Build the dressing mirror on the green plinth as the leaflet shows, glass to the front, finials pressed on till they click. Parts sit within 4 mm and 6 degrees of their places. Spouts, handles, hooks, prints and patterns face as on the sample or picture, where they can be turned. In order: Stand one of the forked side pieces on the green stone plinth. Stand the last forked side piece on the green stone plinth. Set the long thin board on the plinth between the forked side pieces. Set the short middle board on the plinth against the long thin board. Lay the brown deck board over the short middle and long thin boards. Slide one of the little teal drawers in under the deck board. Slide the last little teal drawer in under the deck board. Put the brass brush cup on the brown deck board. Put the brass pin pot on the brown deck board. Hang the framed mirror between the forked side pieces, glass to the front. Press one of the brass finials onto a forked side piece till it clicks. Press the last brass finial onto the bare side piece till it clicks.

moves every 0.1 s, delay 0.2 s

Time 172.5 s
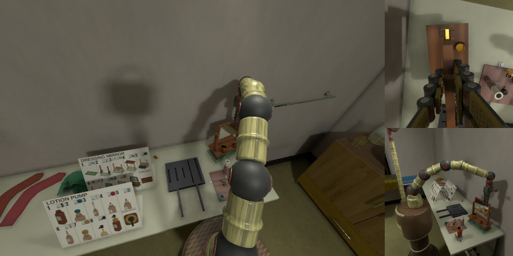C543 R577670451501600500544500410013e550576351 E467543

R500503498
R499503498
R499503498
R499502498
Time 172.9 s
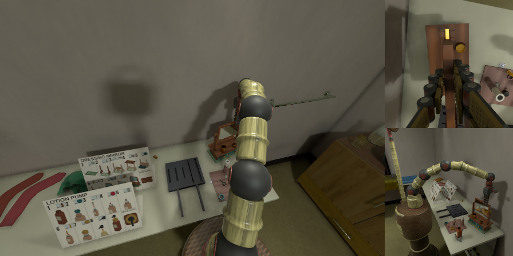C543 R577673451501600500544500410013e550577351 E467543

R500503498
R500503498
R500503498
hold
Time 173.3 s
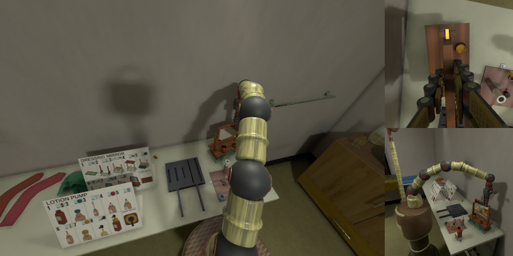C543 R577675451501600500544500410013e551578352 E467543

hold
hold
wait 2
R499499498500500500512
hold
